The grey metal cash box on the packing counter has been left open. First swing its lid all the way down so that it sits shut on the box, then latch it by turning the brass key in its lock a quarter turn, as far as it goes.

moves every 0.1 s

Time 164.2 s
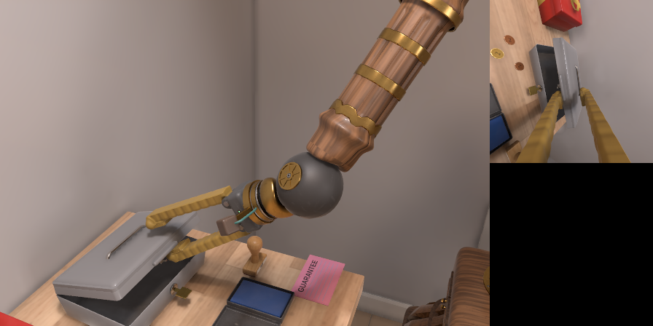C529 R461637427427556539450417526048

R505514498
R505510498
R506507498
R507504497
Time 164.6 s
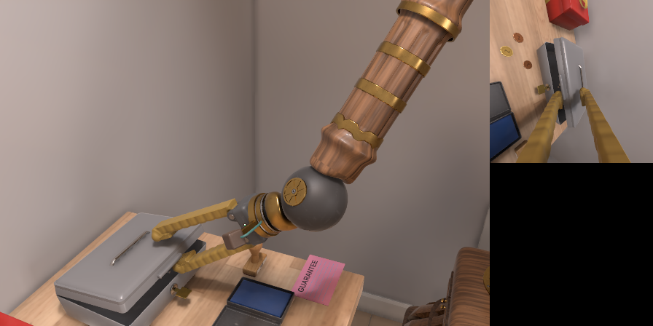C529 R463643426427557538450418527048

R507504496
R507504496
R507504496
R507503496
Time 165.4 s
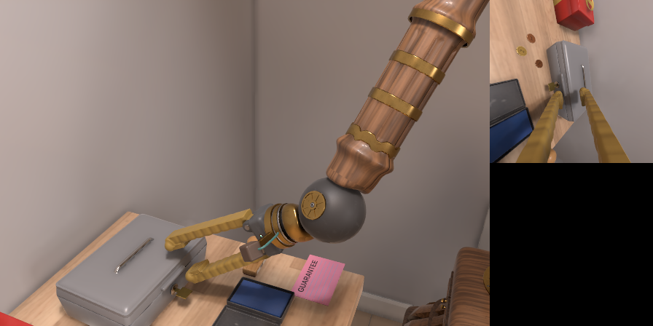C529 R469645423427557538450418527048

hold
hold
R505500498501498499486
R509500496502495498500
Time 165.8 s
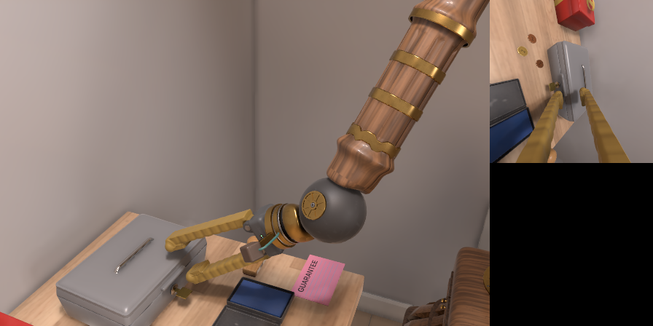C529 R470646423427557538449418526048

R512501494505491498500
R513501492508486497500
R513501492511482496500
R511501493513479496500
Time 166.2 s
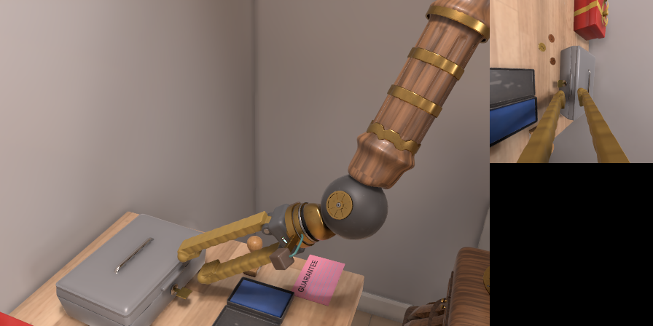C529 R475646419423557529442419504034

R510502494514478496500
R509502495514479496500
R507502495514479496500
R505503496515479496500
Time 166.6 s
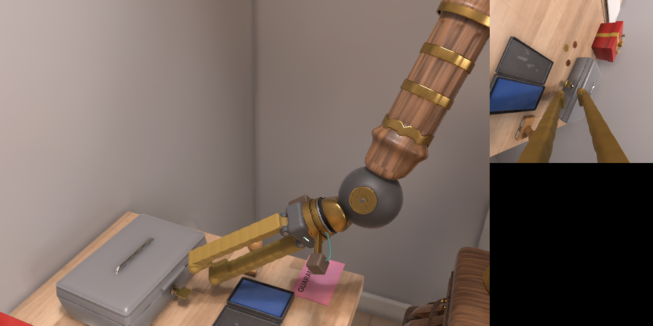C529 R479647417419556516442425467034

R504504496515479496500
R504503496514479497500
R502503497513481498500
R501503497511485498500
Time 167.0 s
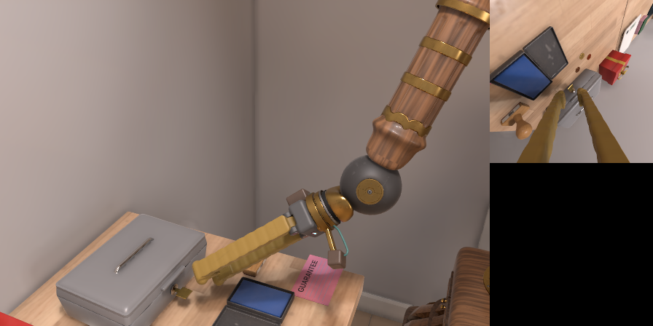C529 R480649415419558503454439435034

R499503499507490499500
R498503499504494499500
R498502500502497499500
R499500500
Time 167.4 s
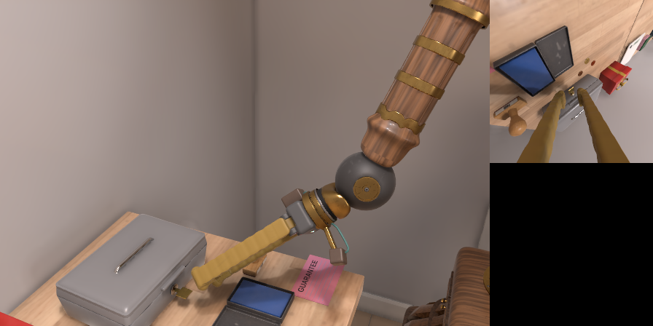C529 R480650415420559499461445426034

R500500500500500500500
hold
hold
hold
R496503500
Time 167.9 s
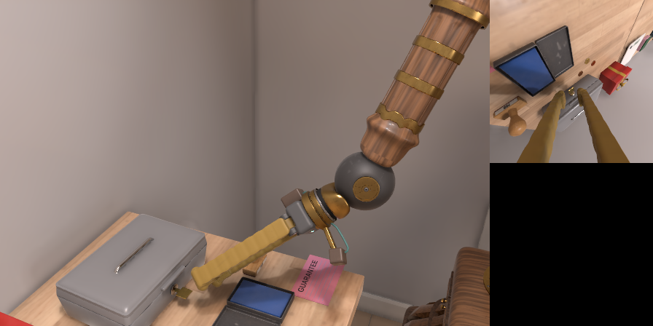C529 R480650415420559499461445426034

R492506500
R488509499
R485510499
R485510499
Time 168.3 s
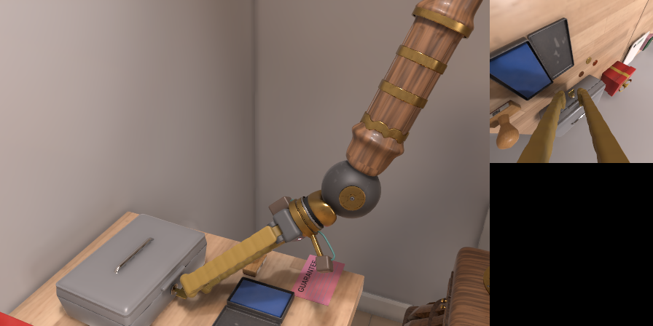C529 R474654414420560499461446426034

R488508499
R491507500
R493505500
R495503500
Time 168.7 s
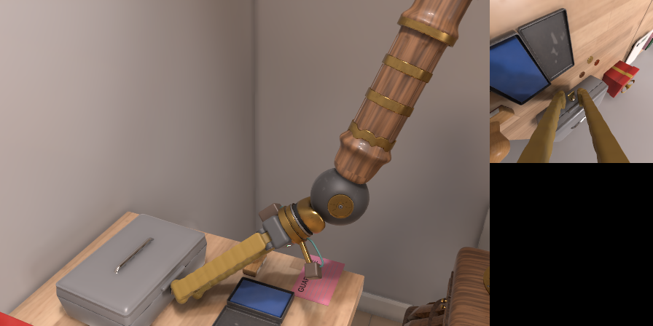C529 R470657414420559499461445426034

hold
hold
R501500500500500500466
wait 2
R500499500
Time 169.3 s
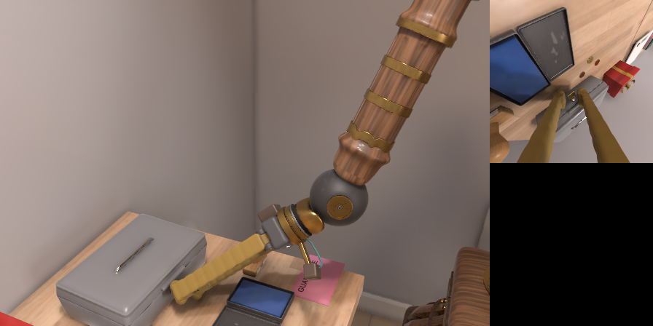C529 R470658414420559499461445426034

hold
hold
hold
hold
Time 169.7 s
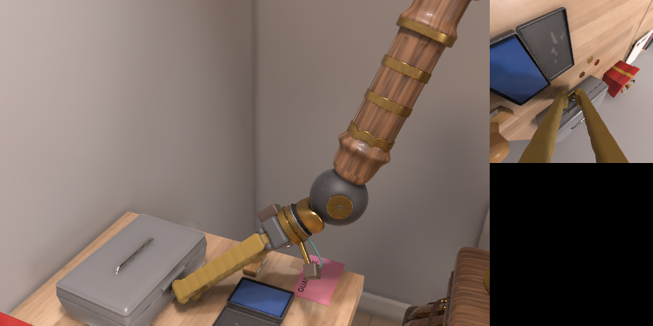C529 R470657414420559499461445426019

hold
hold
hold
hold
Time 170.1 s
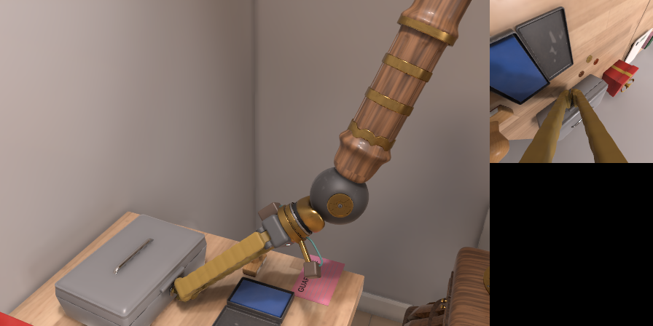C529 R470657414419559499461445427002

hold
hold
R500503500502499499500
R500503500504499498500
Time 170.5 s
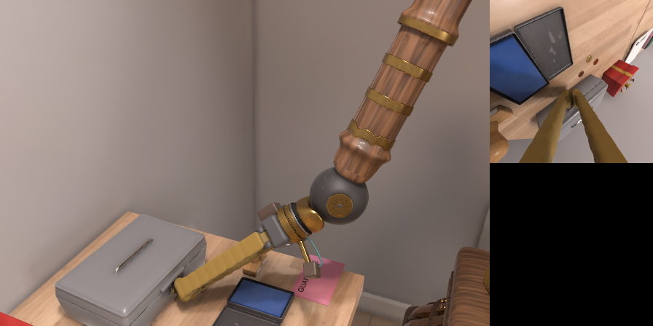C529 R470657414420560499460446426001

R500503501507499497500
R500503500508499496500
R500503500510499496500
R500503499511499495500
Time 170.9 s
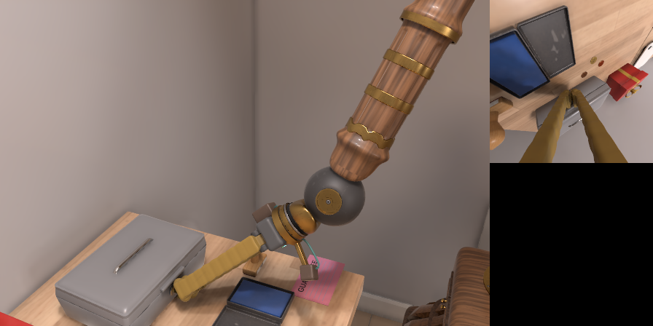C529 R470656414424564507457458420001

R500503499511499495500
R500503499511499495500
R500503499511499494500
R499502499512499494500
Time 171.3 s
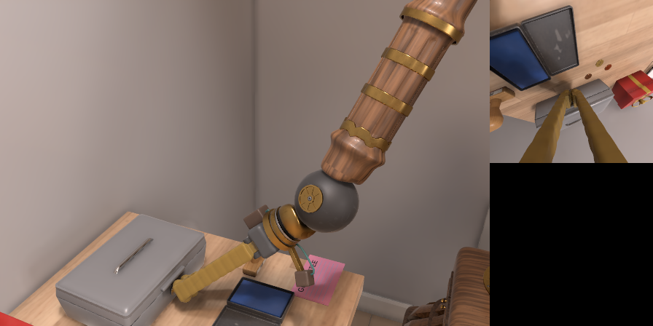C529 R470656414430569519454476415001

R499502499513498493500
R499502499514499493500
R499502499515499493500
R499502499515499493500
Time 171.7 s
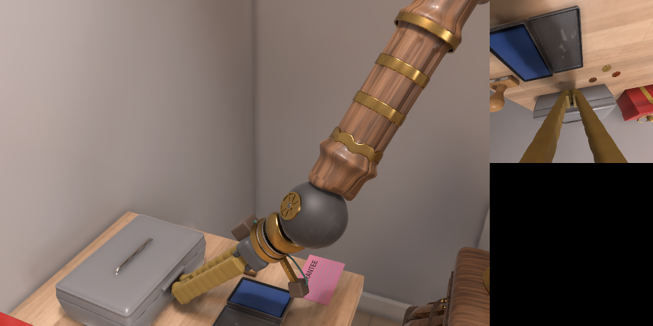C529 R470656414437571533453499412001

R499503499514499493500
R499503499511499494500
R500503499508499495500
R499503499505498497500
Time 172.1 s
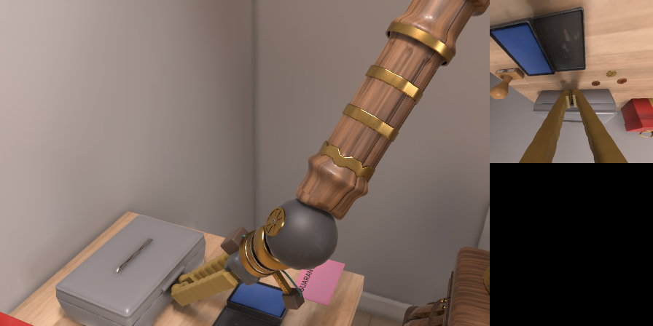C529 R470656413443570543453515413002

R499503499503498498500
hold
hold
R500500500500500500500
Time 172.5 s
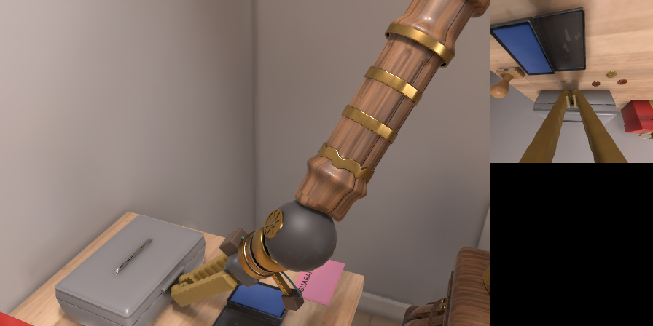C529 R470656413443570544453516413002

hold
hold
hold
R500500500500500500500
hold
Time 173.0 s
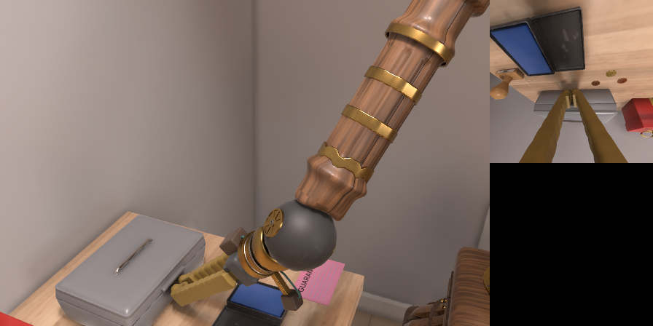C529 R469656413443570543452514414002

hold
hold
R500500500501499499510
R500500500501499499508
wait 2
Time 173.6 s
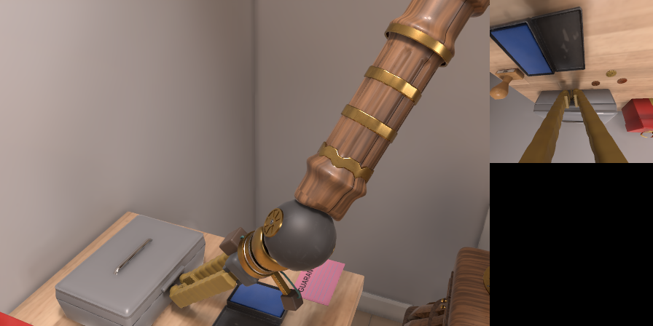C529 R469656413443570543452515414013

R500499500501500500537
R502498499501499500500
R505496496501498499500
R509490492501498499500
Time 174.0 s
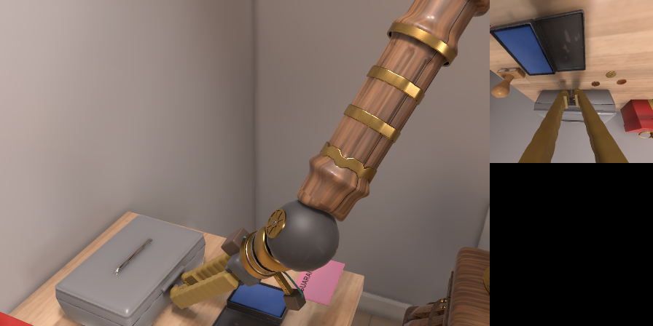C529 R470656413443570544453516413014

R514482489
R518474487
R521468485
R521467485
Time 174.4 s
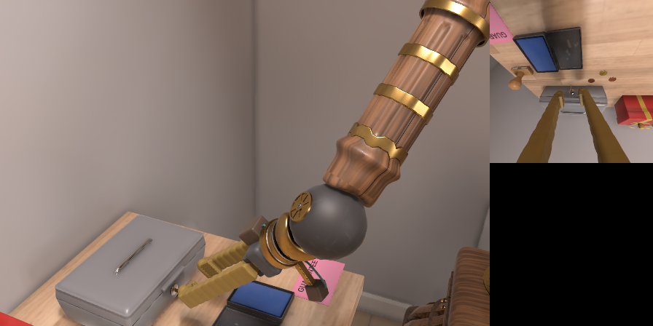C529 R478645407443570543454517413045

R519468486
R514475489
R509483493
R505491497
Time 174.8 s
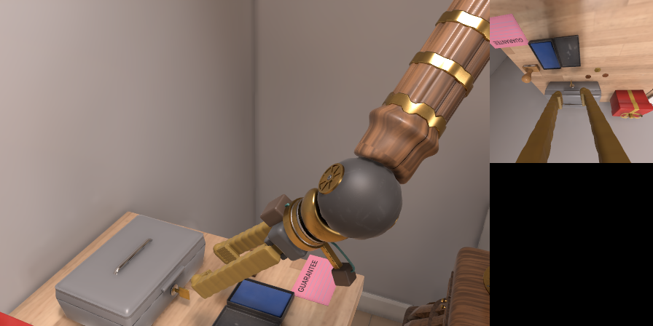C529 R485634402443570543455517413050

hold
hold
hold
hold
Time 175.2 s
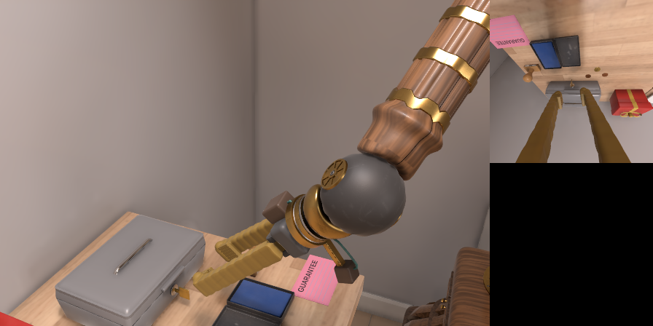C529 R485633401443570543454517413050

hold
hold
hold
hold
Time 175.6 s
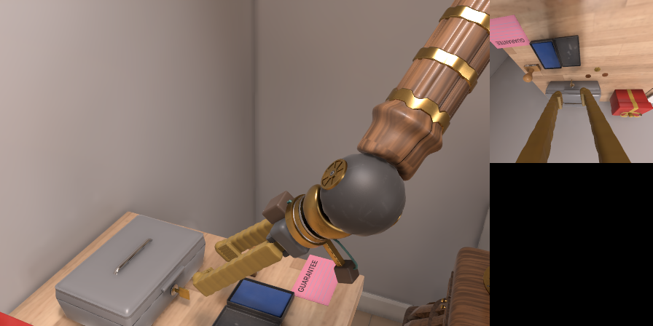C529 R485633401443570543454517413050

done
